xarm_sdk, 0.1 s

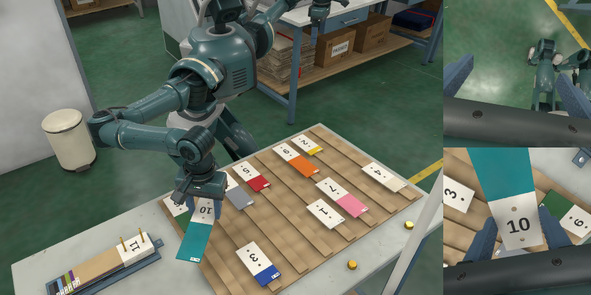R 279 -560 923, 0 -1 -100, -97 -25 0, 55. L 273 359 1014, 1 1 -100, 1 -100 -1, 110. Base. Camera 609 -1002 1570, -40 66 -63, 88 48 -6
right.set_servo_cartesian([278.6, -560.1, 923.0, 179.8, -0.6, -75.8])
right.set_gripper_position(423)
left.set_servo_cartesian([273.3, 359.1, 1014.1, -179.6, -0.3, 0.4])
left.set_gripper_position(850)
base.move(0.0, 0.0, 0.0)

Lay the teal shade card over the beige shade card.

right.set_servo_cartesian([232.6, -598.7, 924.0, 179.7, -0.7, -89.3])
right.set_gripper_position(346)
left.set_servo_cartesian([273.4, 359.2, 1013.8, -179.6, -0.3, 0.4])
